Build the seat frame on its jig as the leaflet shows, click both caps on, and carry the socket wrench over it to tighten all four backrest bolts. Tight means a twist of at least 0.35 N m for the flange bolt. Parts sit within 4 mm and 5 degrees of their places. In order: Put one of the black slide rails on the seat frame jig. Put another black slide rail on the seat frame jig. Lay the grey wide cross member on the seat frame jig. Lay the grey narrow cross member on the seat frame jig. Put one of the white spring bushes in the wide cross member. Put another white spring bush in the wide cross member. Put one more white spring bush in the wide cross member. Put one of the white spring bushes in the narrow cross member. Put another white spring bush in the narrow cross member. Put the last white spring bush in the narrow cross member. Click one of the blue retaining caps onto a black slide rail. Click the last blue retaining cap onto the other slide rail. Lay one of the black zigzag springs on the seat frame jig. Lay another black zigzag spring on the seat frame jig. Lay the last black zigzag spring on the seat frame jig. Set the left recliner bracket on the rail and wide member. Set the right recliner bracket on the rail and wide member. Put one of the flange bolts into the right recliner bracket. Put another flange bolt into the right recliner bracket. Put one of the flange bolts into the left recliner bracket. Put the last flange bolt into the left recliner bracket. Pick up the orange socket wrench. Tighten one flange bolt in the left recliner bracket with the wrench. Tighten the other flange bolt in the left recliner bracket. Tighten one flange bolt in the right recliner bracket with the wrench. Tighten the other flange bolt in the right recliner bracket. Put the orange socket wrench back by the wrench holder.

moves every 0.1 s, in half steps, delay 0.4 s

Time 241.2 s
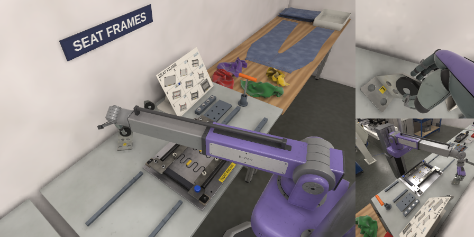C542 R418722471514599504468500595040t515520622i521575623m504575623r488576620l473577607e446670433

Rt500505500i500494500m500494500r500495500l500493500
Rt500505499i500494499m500494499r500495500l500494500
Rt500505500i500494499m500494500r500495500l500495500
Rt500505500m500495500r500495500
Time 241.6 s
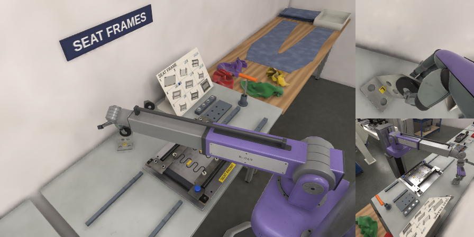C542 R418722471514599504468500595026t515527622i521568623m504568623r488570620l473571607e446670433

Rt500504500i500502500m500496500r500495500l500497500
Rt500505500m500495500r500495500l500498500
Rt500500499m500495500r500495500l500498500
Rt501509497i500494499m500497499r500494500l500496500
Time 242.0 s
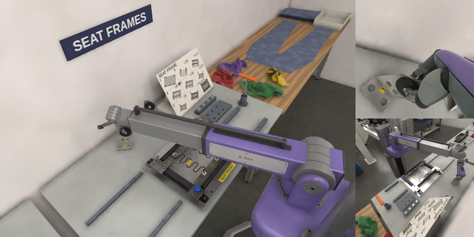C542 R418722471514599504468500595014t515532622i521562623m504561623r488564620l473563607e446670433

Rt504528486i499482495m501492495l500496500
Rt507542472i499473490m501487492
Rt508545468i498472489m501485492
Ri499471488m501484492r501491496l500499500
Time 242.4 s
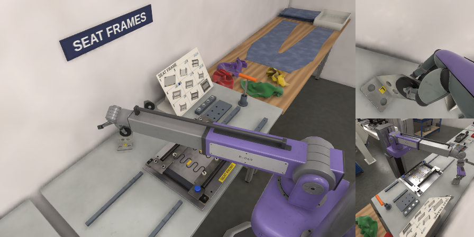C542 R418722471514599504468500595011t515535623i521564623m504558624r488559620l472561607e446669433

Rt507542470l500499500
hold
Rt507543469r501493497
hold
